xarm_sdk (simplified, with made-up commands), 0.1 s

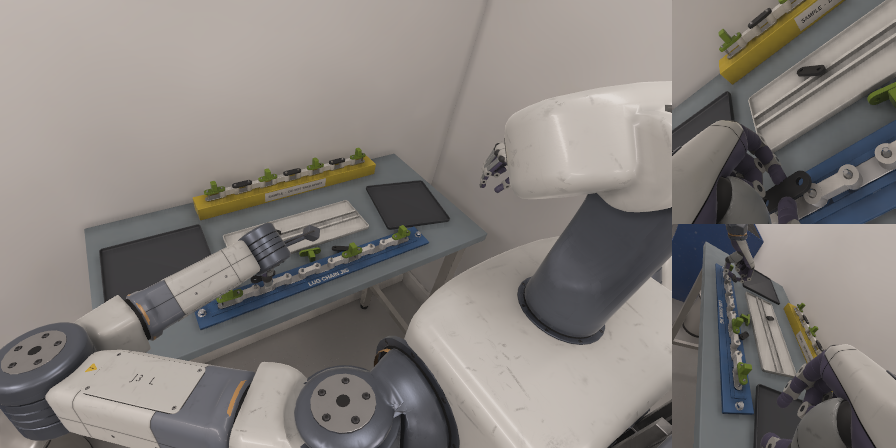R 418 -410 201, 13 22 -97, 48 84 26, 15, tips 15 26 124, 15 67 125, 6 44 74, -10 40 66, -21 39 59. L 506 152 47, -4 -6 -100, -100 -2 4, 5, tips 18 -32 107, 18 -60 108, 6 -45 63, -10 -43 56, -22 -42 51. Base. Camera -21 321 712, 62 -41 -67, -49 -87 8
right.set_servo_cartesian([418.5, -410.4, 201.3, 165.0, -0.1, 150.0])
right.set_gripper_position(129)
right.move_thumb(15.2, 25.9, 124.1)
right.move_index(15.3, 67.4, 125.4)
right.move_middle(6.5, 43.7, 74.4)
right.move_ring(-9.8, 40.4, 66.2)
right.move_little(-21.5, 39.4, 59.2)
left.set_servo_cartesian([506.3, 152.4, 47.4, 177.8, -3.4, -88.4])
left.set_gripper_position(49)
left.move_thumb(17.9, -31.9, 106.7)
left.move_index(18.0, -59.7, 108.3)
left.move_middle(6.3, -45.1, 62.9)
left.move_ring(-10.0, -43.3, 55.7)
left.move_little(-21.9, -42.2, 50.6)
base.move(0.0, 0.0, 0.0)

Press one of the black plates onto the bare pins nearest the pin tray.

right.set_servo_cartesian([418.5, -410.2, 201.3, 165.0, -0.1, 150.0])
right.set_gripper_position(126)
right.move_thumb(15.1, 25.4, 124.1)
right.move_index(15.2, 67.0, 125.4)
right.move_middle(6.4, 43.8, 74.5)
right.move_ring(-9.9, 40.5, 65.8)
right.move_little(-21.3, 39.4, 58.9)
left.set_servo_cartesian([502.1, 152.7, 41.4, 177.2, -3.0, -87.9])
left.set_gripper_position(0)
left.move_thumb(18.5, -35.9, 104.6)
left.move_index(19.1, -54.0, 105.4)
left.move_middle(6.3, -45.1, 62.8)
left.move_ring(-10.1, -43.6, 55.6)
left.move_little(-21.2, -41.4, 51.3)
base.move(0.0, 0.1, 0.0)
